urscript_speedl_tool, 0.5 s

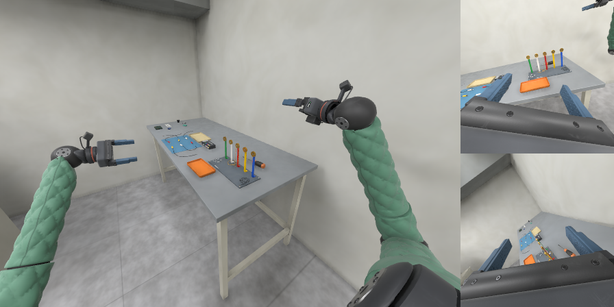R 256 100 608, -32 7 95, 89 35 27, 110. L -435 291 635, 85 10 52, 45 41 -79, 99. Camera 520, 0 43 90, 100 0 0

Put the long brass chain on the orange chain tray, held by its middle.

speedl(in_tool([0.000, 0.000, 0.000, 0.00, 0.00, 0.00]), a=5) # right
rq_move(0) # right
speedl(in_tool([-0.032, 0.038, 0.214, -0.04, -0.26, -0.20]), a=5) # left
rq_move(84) # left
